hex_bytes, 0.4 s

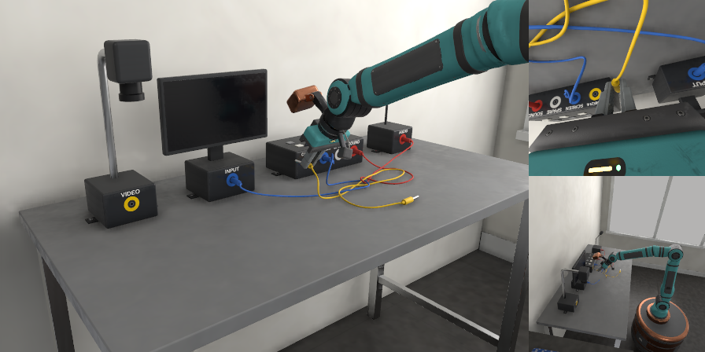R 111 358 1156, -35 81 47, -81 0 -59, 12. Camera 1235, 0 32 95, 100 1 0

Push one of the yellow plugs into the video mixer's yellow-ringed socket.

81771584F7FD7E97DEFFE
